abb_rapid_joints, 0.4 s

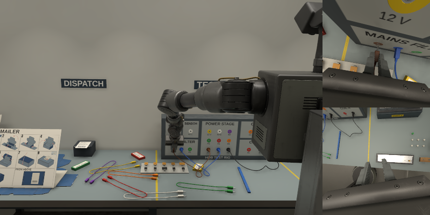R joints 126 76 -101 132 -80 10 130, 435 -396 410, 38 20 -91, 34 -94 -6, 30. L joints 76 41 -115 58 -28 -6 117, 703 465 82, 51 4 -86, 7 -100 0, 11. Torso joints 916. Base. Camera -763 466 683, 97 5 -22, 6 -100 2
T_ROB_R: MoveAbsJ [125.6,75.8,-101.1,132.1,-79.5,9.7,130.4], vmax, fine, tool0;
T_ROB_R: g_MoveTo 29.6;
T_ROB_L: MoveAbsJ [76.1,40.7,-115.0,57.5,-27.6,-5.9,116.6], vmax, fine, tool0;
T_ROB_L: g_MoveTo 10.8;
Set_torso [915.8];
Set_base [0.0,0.0,0.0];

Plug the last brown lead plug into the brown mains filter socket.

T_ROB_R: MoveAbsJ [125.5,75.7,-101.2,131.9,-79.4,9.6,130.3], vmax, fine, tool0;
T_ROB_L: MoveAbsJ [75.5,38.6,-114.7,52.8,-27.8,-3.4,115.9], vmax, fine, tool0;
T_ROB_L: g_MoveTo 0.0;
